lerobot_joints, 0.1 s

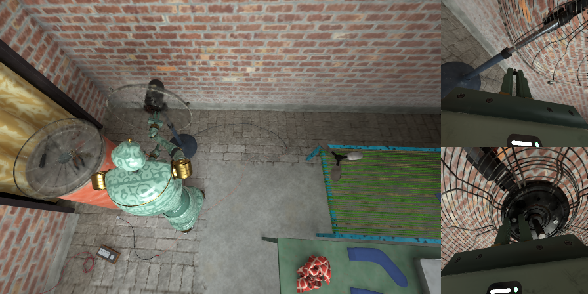R joints 43 -11 -49 53 -54 -64 141, 670 0 997, 99 -16 2, 13 86 49, 18. L joints 29 15 -81 54 -67 -50 13, 507 84 721, 93 -26 -25, -3 -74 67, 9. Torso joints 379. Base. Camera -331 -459 2359, 40 -2 -91, -14 -99 -4
{"right_j1.pos": 43.3, "right_j2.pos": -10.9, "right_j3.pos": -48.8, "right_j4.pos": 53.3, "right_j5.pos": -54.3, "right_j6.pos": -63.9, "right_j7.pos": 140.5, "right_grip.pos": 16, "left_j1.pos": 29.4, "left_j2.pos": 15.0, "left_j3.pos": -81.2, "left_j4.pos": 54.0, "left_j5.pos": -67.1, "left_j6.pos": -50.4, "left_j7.pos": 12.7, "left_grip.pos": 8, "t1.pos": 379.0, "forward.pos": 0.0, "left.pos": 0.0, "turn_left.pos": 0.0}

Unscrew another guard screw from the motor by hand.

{"right_j1.pos": 45.3, "right_j2.pos": -9.5, "right_j3.pos": -53.5, "right_j4.pos": 53.2, "right_j5.pos": -49.5, "right_j6.pos": -66.8, "right_j7.pos": 119.2, "right_grip.pos": 0, "left_j1.pos": 29.4, "left_j2.pos": 15.2, "left_j3.pos": -81.1, "left_j4.pos": 54.4, "left_j5.pos": -67.0, "left_j6.pos": -50.3, "left_j7.pos": 12.5, "left_grip.pos": 0, "t1.pos": 378.4, "forward.pos": 0.1, "left.pos": 0.0, "turn_left.pos": 0.0}
